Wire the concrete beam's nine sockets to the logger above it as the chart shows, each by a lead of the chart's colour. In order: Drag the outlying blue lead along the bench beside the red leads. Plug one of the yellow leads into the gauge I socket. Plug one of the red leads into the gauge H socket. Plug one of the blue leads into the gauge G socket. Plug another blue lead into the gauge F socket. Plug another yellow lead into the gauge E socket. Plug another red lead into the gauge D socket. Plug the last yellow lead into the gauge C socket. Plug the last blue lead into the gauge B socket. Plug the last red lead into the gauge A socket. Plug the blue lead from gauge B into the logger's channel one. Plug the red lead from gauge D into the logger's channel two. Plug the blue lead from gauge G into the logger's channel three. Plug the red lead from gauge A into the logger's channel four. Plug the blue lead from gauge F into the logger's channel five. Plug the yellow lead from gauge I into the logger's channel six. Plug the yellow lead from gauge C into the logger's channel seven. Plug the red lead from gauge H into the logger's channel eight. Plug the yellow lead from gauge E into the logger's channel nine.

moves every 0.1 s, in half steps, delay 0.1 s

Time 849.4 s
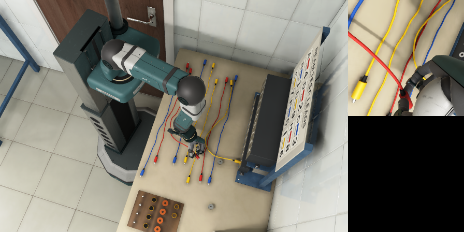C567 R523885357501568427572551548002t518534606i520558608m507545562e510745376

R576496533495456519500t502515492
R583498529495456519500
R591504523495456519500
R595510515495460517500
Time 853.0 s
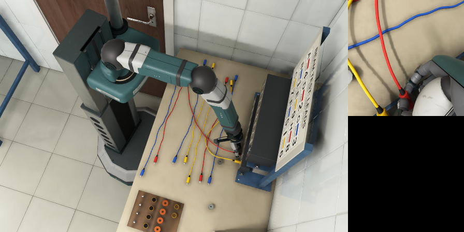C567 R572891360524567430520567572002t518535606i519558607m507545563e520757391

R516498496
R518496495
R521494493
hold
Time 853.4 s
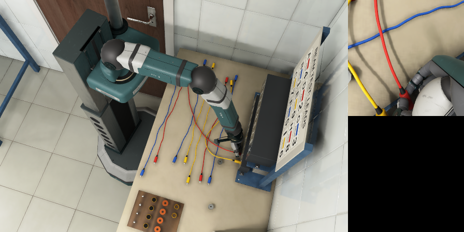C567 R573892360524568430520567572001t519535606i518558607m507545563e520758391

hold
hold
R505498497t500511495i503488493
R500500500t500504498i501496498
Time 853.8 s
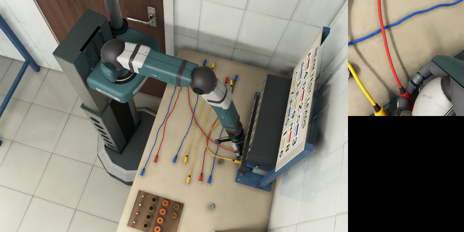C567 R574892360524568430520567572001t519535606i518558607m507545563e520758391

R498500501t500499500i499501500
R495500505500500500500t500496501i496503500
R488490515t500495501i499505500
R476480527501500498500t498494500i498508500m500499505
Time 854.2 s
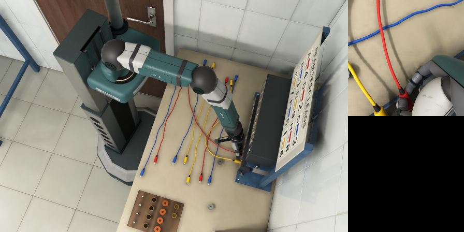C567 R573891360525567430520567572004t520533606i519559607m507545563e520757391

R448468531502512492500i498506500m500498507
R420464526506526487500i499503500m500498508
R403464513508540479500t499500500m500500506
R398468503511548476500m500501504
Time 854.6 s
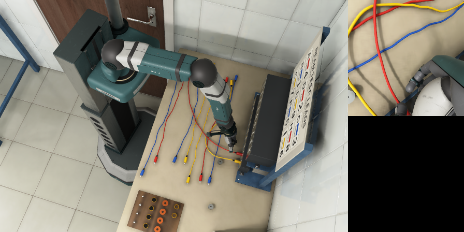C567 R563885366522567429530564571012t518527606i517566607m507543569e519747393

R402476496513552475500m500501503
R407482491513552475500
R412486489514552473500
R414490489514552473500
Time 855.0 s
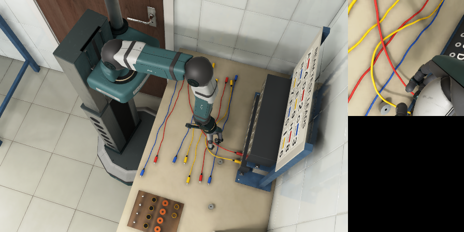C567 R541880366509571430565549557012t517527606i517566607m507543574e515739388

R414494487514550473500
R415500485512550472500
R413504485512552472500
R412506482512552472500
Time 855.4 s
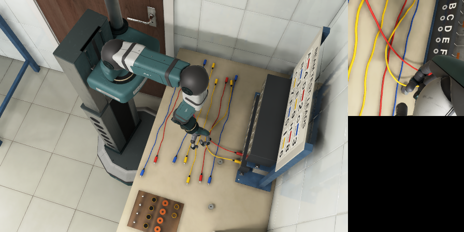C567 R523878365498577436591528531012t517527606i518566607m507543574e511740380

R410512480510550472500
R413516476509550475500
R423522471506544479500
R437528466502536484500
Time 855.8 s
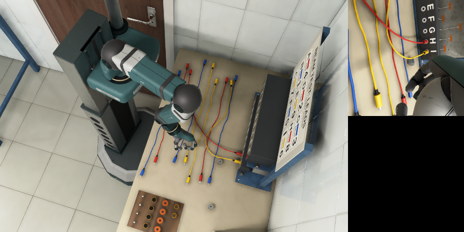C567 R505881362492583445600507496012t517527606i518566607m507543574e505750367

R456530470500524492500
R474526472501514498500
R488514482
hold
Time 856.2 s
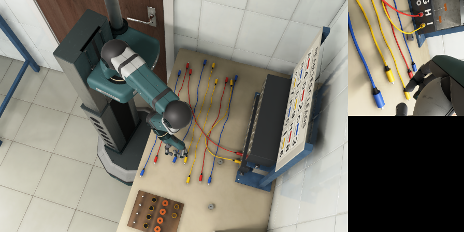C567 R495886356488585448597500476012t517527606i518566607m507543574e497760358

R498500499
hold
R500500500500500500500
hold
hold
R498500499
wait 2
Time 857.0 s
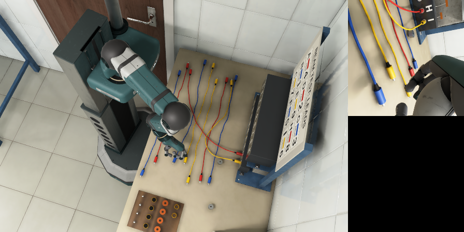C567 R494887355487585448597500475012t517527606i518566607m507543574e496760358

hold
R504512501
R505524504500498500500
R505536505
